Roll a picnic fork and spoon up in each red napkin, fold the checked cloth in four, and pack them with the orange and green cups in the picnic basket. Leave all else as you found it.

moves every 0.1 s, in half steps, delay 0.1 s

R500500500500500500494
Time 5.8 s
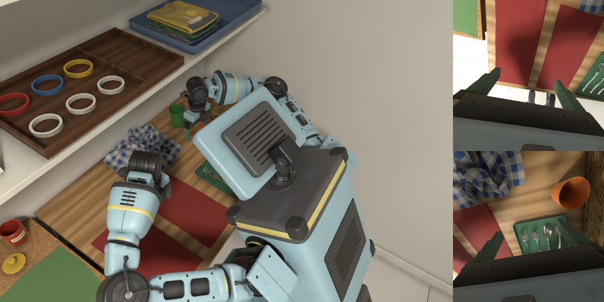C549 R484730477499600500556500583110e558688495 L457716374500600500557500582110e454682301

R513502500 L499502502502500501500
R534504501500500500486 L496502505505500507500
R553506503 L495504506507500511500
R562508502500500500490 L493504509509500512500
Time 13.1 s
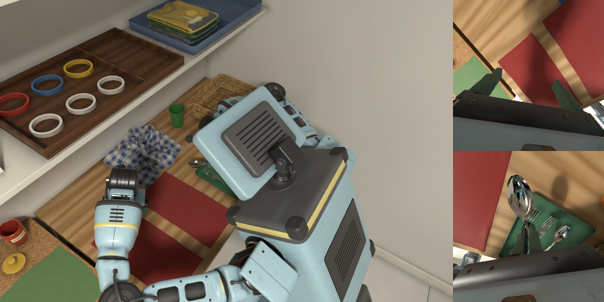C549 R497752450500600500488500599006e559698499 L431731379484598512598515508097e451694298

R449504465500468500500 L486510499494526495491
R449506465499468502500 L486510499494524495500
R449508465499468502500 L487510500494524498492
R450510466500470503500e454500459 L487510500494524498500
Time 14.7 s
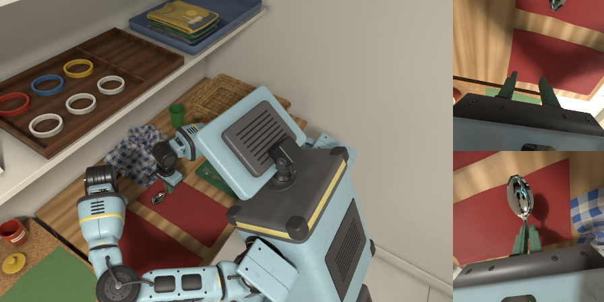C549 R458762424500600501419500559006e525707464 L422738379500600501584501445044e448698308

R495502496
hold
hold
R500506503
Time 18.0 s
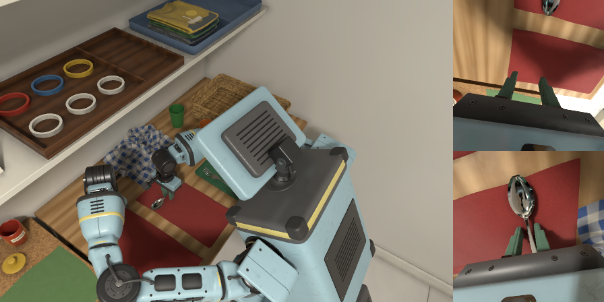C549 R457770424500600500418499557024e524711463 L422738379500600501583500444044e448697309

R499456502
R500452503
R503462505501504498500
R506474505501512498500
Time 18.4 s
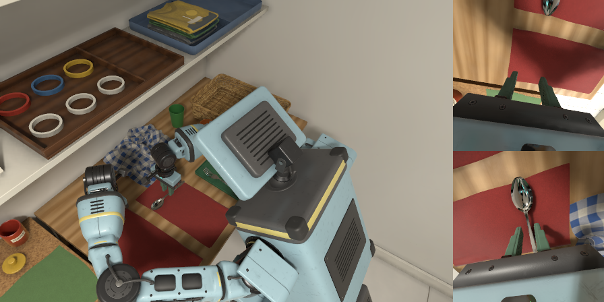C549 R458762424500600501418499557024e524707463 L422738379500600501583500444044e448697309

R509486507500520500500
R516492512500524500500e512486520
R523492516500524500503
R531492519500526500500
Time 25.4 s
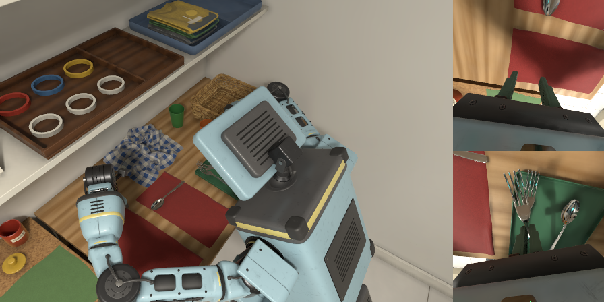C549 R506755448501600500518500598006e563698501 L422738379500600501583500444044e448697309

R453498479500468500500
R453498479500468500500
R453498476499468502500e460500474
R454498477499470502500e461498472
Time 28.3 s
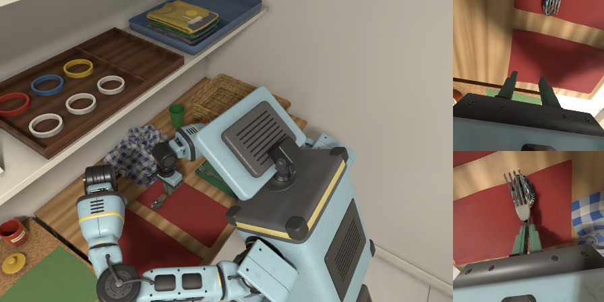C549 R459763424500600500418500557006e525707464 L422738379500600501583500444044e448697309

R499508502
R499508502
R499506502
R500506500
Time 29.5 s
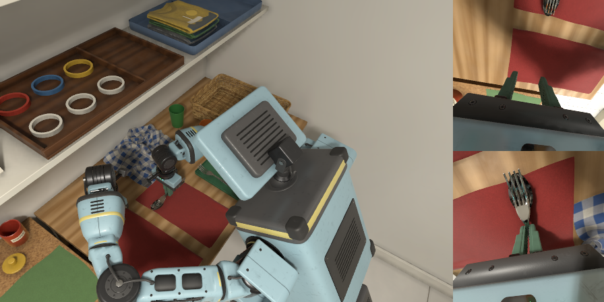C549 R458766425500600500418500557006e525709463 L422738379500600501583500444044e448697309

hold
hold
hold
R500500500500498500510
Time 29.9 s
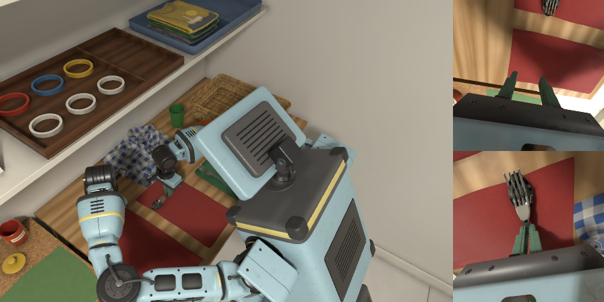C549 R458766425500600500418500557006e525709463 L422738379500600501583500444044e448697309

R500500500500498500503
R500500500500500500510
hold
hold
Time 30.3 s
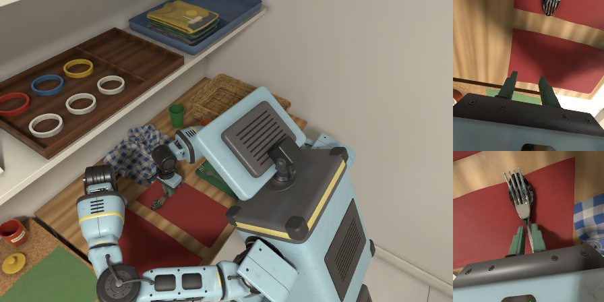C549 R458766425500600500418500557016e525709463 L422738379500600501583500444044e448697309

hold
R500500500500500500508
hold
hold
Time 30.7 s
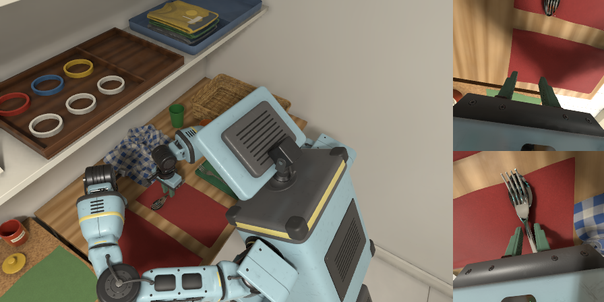C549 R458766425500600500418500557024e525709463 L422738379500600501583500444044e448697309

hold
hold
hold
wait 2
R500496500 L503506515
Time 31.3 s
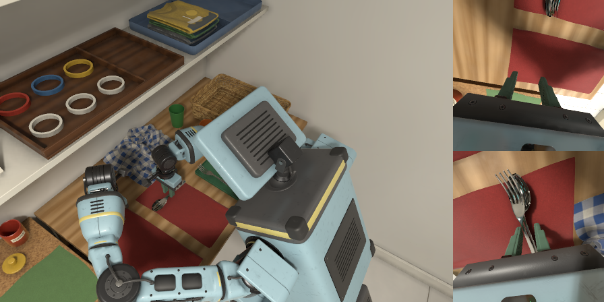C549 R458766425500600500418500557024e525709463 L422738379500600501583500444044e448697309

R500490500 L507512531
R502486501 L509518540
R502486501 L510522543
R500486500 L510524549
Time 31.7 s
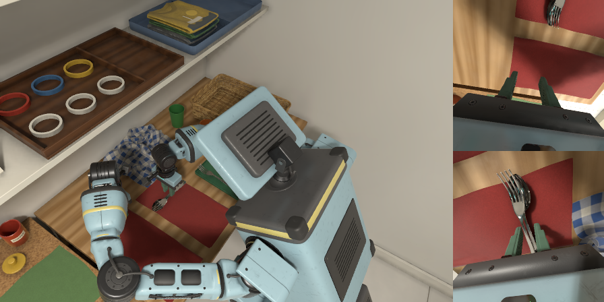C549 R458764425500600500418500557024e525708464 L423741386500600500583500444044e447697313

R500484500500500500503 L511524551
R502484504 L511528554
R501484511500500500505 L509528553e500504546
R495484532 L508530555
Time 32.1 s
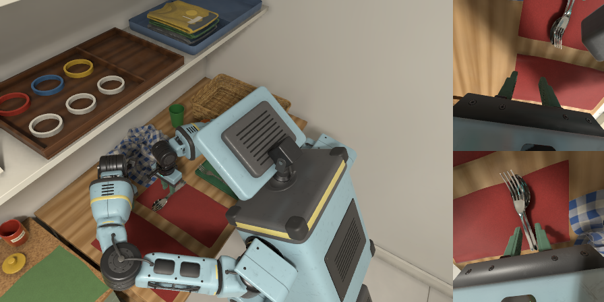C549 R458761425500600500418500557032e525707464 L425747398500600500583500444044e446699323

R488484554500500500506 L507530556
R487488566 L509532550
R487494566500500500504e510492516 L511530544
R487502559 L513530535
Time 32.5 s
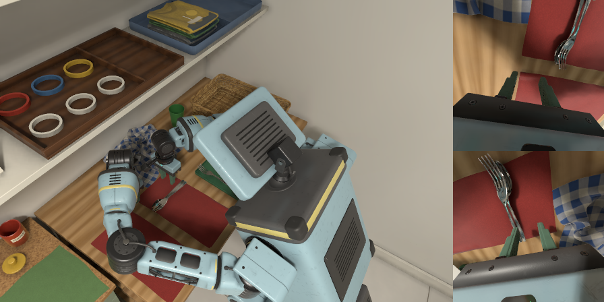C549 R456758437500600500418500557042e527706467 L427754409501600500583500444044e446702334

R489508550 L513528528
R491516541 L514526521
R491516534 L512520517499502502500
R495510519 L505512509
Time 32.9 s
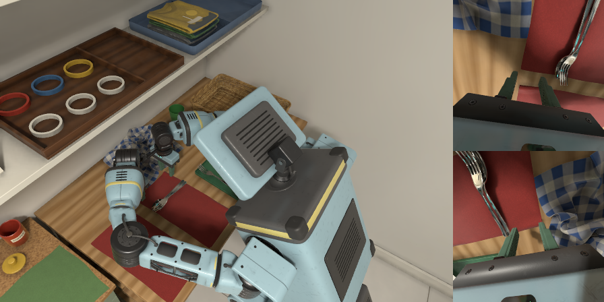C549 R454760448500600500418500557042e528706469 L430760415500600500583500444044e447705340

R498504506499500502503
R500500500
hold
hold
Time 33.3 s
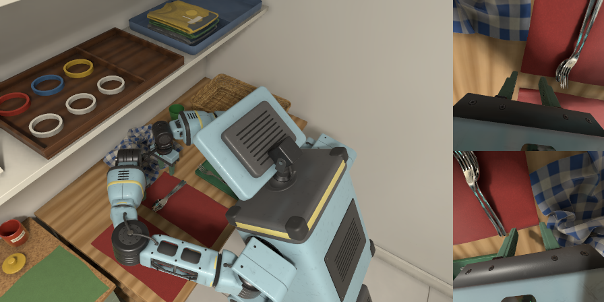C549 R454761449500600500418500557045e528707470 L430761416500600500582500443044e447705341

hold
R498506499501500498500 L500506503
R496514499500500497497 L502514504500500497497
R494522498498500496500 L502520507498500496500
R492522497498500496496 L501522508498500496500
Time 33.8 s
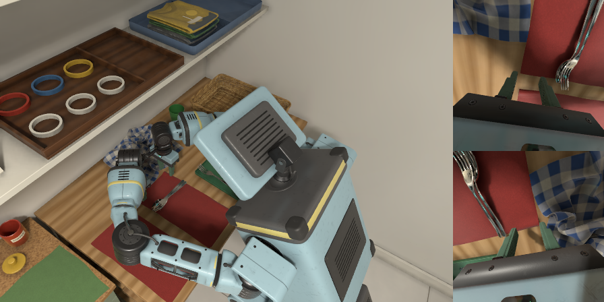C549 R453762449501600500418501557044e527708469 L430762416501600500582499443044e447706342

R494522495 L499522507497498498500
R495522496498500499500 L501522506497498498500
R494520498497500498500 L501520506500500497500
R494516498 L501516506500500497500
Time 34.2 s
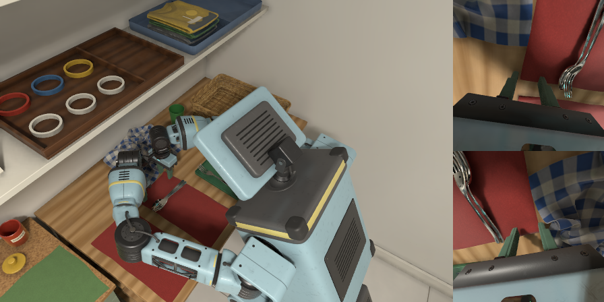C549 R452767448503600498418503557040e526711466 L431767418503600497583496444041e448709345

R498510499500500497500 L500510503
hold
R500500500
hold
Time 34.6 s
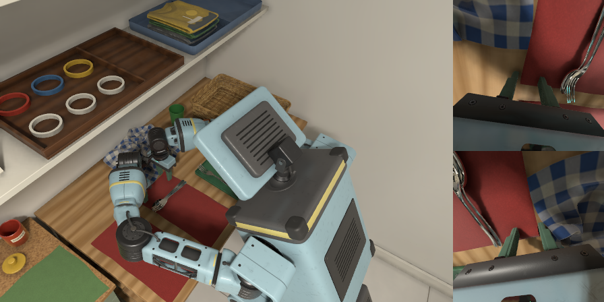C549 R451769448505600497418505557040e524713463 L431769418505600497583495444041e448710346

hold
R500502500 L500502500
R500504500 L500504500
R500506500 L500508500
R500508500 L500508500
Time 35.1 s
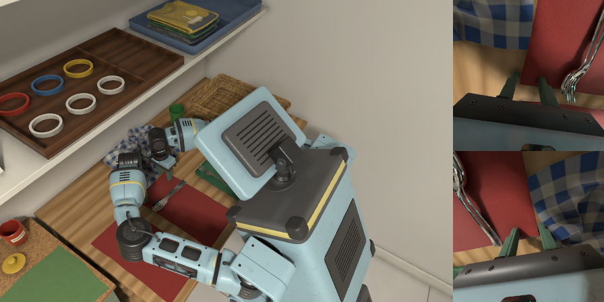C549 R451769448505600498418505557040e524713463 L431770418504600497583495444041e448711346

L500508500
hold
hold
R501506498500500500495 L501508498498502499494
L502508497
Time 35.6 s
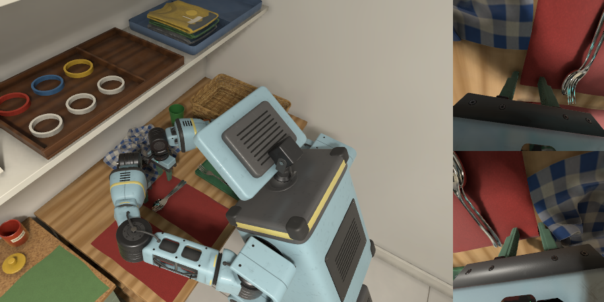C549 R451769448504600498418505557040e525713463 L431770419504600498583496444041e448711346

R504506498500500497494 L507508495498500499493
R507506498
R508506496498500499495 L508506493498500496495
R507506495 L508508493
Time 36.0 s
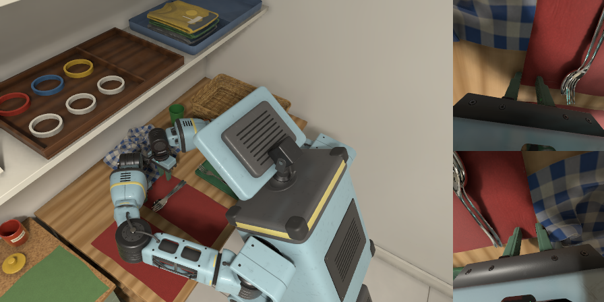C549 R452769448504600498418504557030e525713464 L431770418503600498583496444030e448711346

R505506497500500497495 L507508495498500499495
R505506497 L508508493
R508506496500500497495 L507506495498500499495
R507506498 L505506497
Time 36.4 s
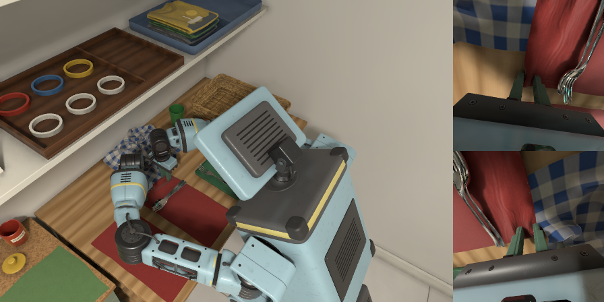C549 R453770447504600498418505557020e525713465 L433770417504600498583495444020e448711345

R505506497500500500495 L504508495500500500495
R505508497 L504508495
R505506497498498499497 L504508495500500500497
R507506498 L505506497
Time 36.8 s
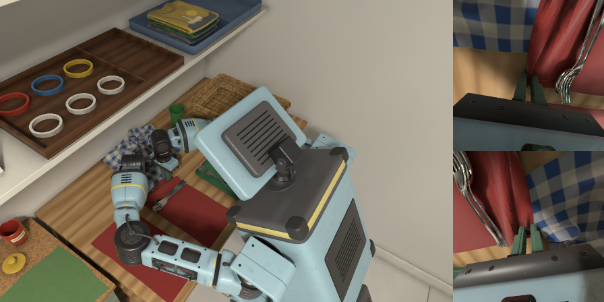C549 R454770446503600498418504557010e526713467 L433770417504600498583496444010e447711344

R507506498500500497500 L504508495
R507508498 L505508494
R505508497
L502506497
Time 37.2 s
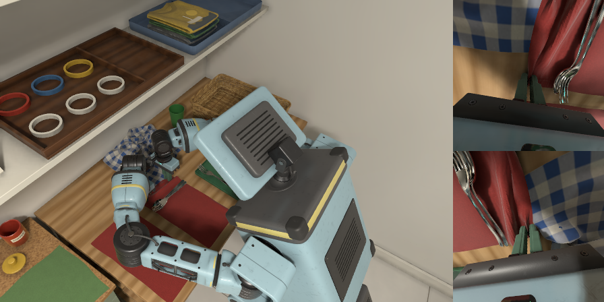C549 R454770446504600497417505556007e527713468 L434770416504600498583496444008e447711343

hold
R503506500
L498508499
hold
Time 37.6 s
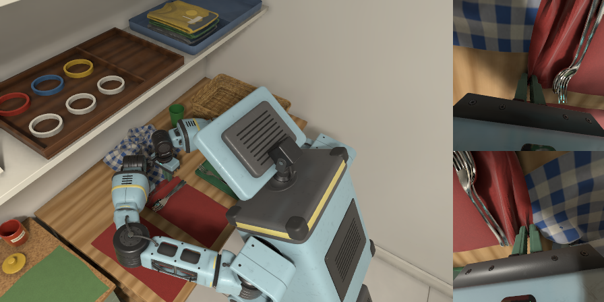C549 R455770446504600498417505556007e527713468 L435770416504600498583496444008e447711342

hold
L501508498498500499500
hold
R500504500 L498506499
R501498498 L500498497
R503490500 L501490498
R504482498 L501484498
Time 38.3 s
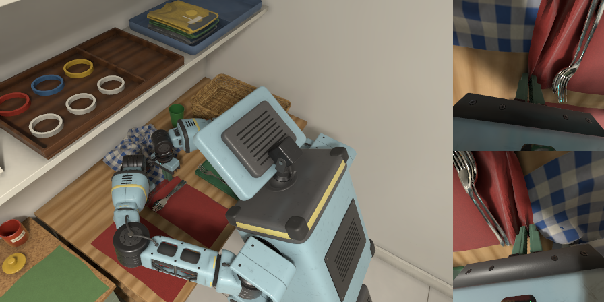C549 R455770445504600497417505556007e527713468 L435770416504600497583495444005e447711343

R505478497 L505480497
R508478496498500496500 L507478495498500496500
R509478495495500493500 L509478495496502492500
R512480491493500492500 L511480493495502491500
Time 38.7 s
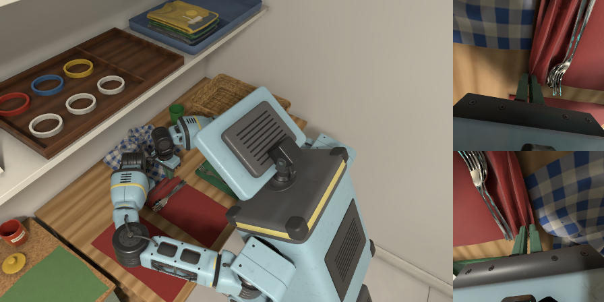C549 R457765445506600496418507556007e527711469 L436765415506600496582493444005e447709342

R515484491496500492500 L513484490493500492500
R513486490495500493500 L513486490495500493500
R509490492497500495500 L512490491497500495500
R504496498
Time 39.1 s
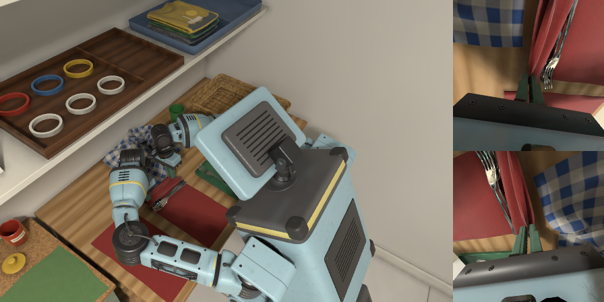C549 R459761443511599492418514556007e527710468 L439761413512599492581486444005e447708342

hold
L500500500
hold
R503498500 L503498500500500503500
R505494497503502505500 L505494497503500505500
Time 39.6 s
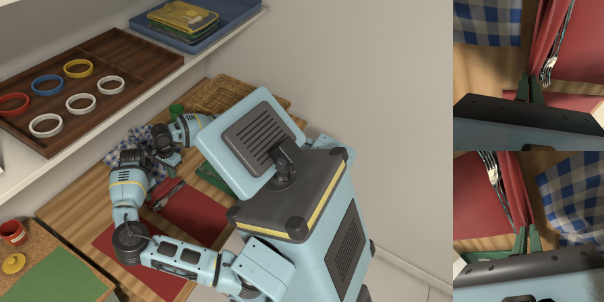C549 R460761442512599492418514556007e527710468 L439761413512599492581485444005e447708342

R507492495505502509500 L508492496507500508500
R509490495507500511500 L509490495507500511500
R512490491507500513500 L511488493507500513500
R513492493509500515500e519482525 L512488491509500515500e495482471
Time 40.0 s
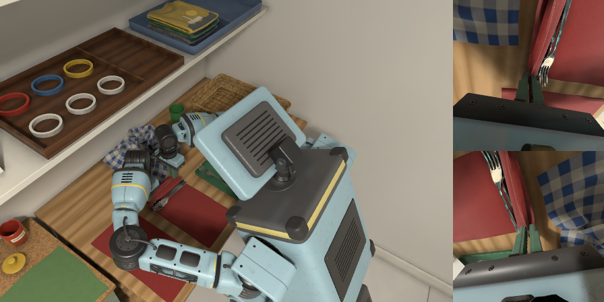C549 R461759441505600497418506557007e529708472 L441759412505600496582494443005e447706338

R515494491509500515500 L513492493512500514500
R516496490509500515500 L515496491512500514500
R516498490510500516500 L516500490510500516500
R516500490512500517500 L517502488510500516500
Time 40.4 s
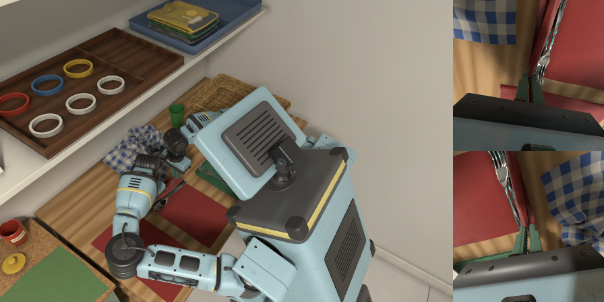C549 R464758439495600503418494557007e533705477 L444758410495600504582506443005e446704332

R516504490512500517500 L517504488512500517500
R517508488512500517500 L517506488512500517500
R517508488512500517500 L517508488512500517500
R516508490510500516500 L516510490510500516500
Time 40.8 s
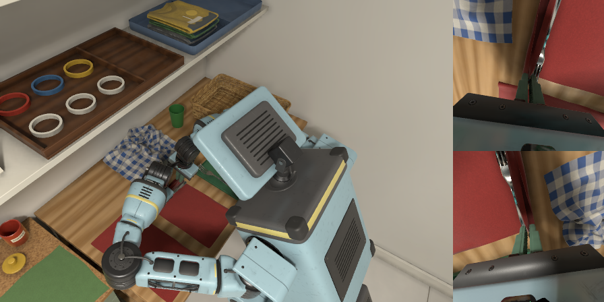C549 R468759437480597513420476555007e536704481 L448759407480597514580524445005e446704325

R513510490510500516500 L514512488510500516495
R512512491510500513500 L513512490510500513500
R513512493509500512500e500492497 L512512491509500512500
R513514493507500511500 L512514491507500511500
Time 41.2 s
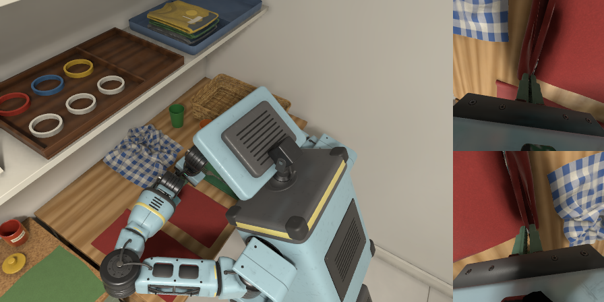C549 R471761435470593520423464553007e537703482 L451761405470593520577536447003e445705321

R512514491507500511500 L511516493507500511500
R511516493505500509500 L511518493505500509500
R508512493505500509500 L508512493505500509500
R507514495507500508500 L507512495507500508500
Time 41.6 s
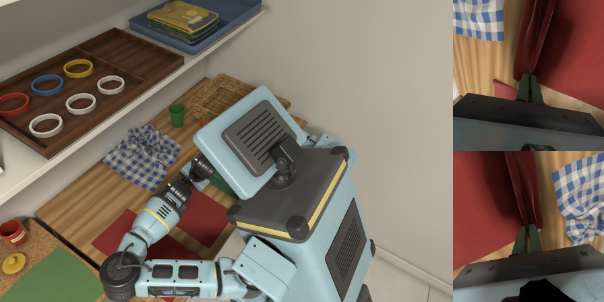C549 R474764433462589525427454551006e537703482 L453764403462589526573546450003e445707319

R505512497505500507500 L505510497505500507500
L504506498
hold
R500500500
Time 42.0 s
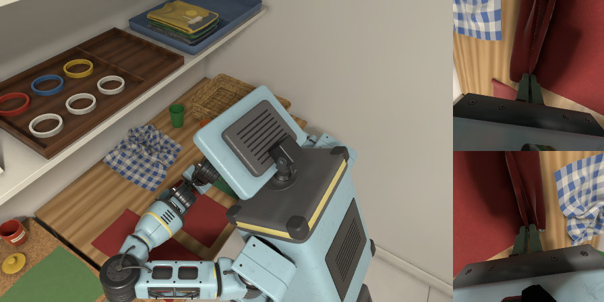C549 R475766432458587528429450549006e537704482 L454766403458586528571550451003e445709318

hold
hold
hold
hold
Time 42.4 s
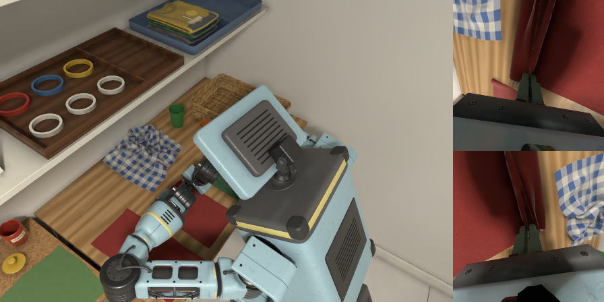C549 R475766432459587528429450549006e537704481 L454766403458587528571550451003e445709319

R507500495500500497500 L498500499500500497500
R512498491498500496500 L500502497497502495500
R513498490497500495500 L504502495495502493500
R512502491496500492500 L505502497497500495500
R513508490496500492500 L505504497495500493500
